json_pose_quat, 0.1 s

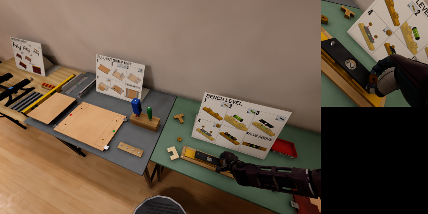R 378 -285 884, 0 0 -100, 99 -15 0, 20, tips 13 23 104, 19 56 105, 4 55 104, -8 34 49, -18 33 44. Base. Camera 125 7 1587, 64 9 -77, 13 -99 0
{"arm": {"position": [0.378, -0.285, 0.884], "rotation": [0.000, 0.757, 0.653, 0.000], "gripper": 0.020, "thumb": [0.013, 0.023, 0.104], "index": [0.019, 0.056, 0.105], "middle": [0.004, 0.055, 0.104], "ring": [-0.008, 0.034, 0.049], "little": [-0.018, 0.033, 0.044]}, "base": [0.000, 0.000, 0.000]}

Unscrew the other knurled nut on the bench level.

{"arm": {"position": [0.379, -0.285, 0.885], "rotation": [0.002, 0.544, 0.839, 0.004], "gripper": 0.005, "thumb": [0.015, 0.044, 0.097], "index": [0.018, 0.047, 0.102], "middle": [0.005, 0.048, 0.102], "ring": [-0.008, 0.034, 0.048], "little": [-0.018, 0.033, 0.043]}}
